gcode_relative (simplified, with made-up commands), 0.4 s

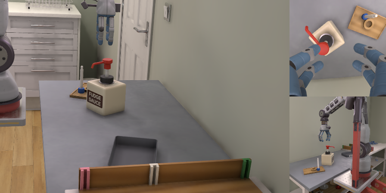R 701 42 268, 0 1 -100, 8 100 1, 61, tips 18 -39 146, 18 37 147, -18 37 147, -18 -37 147. Camera 424 -1521 600, 26 91 -33, 96 -25 7

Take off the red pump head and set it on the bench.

G91 G1 X18.7 Y-39.5 Z-28.0 A-0.2 B0.0 C-8.0 S66.0
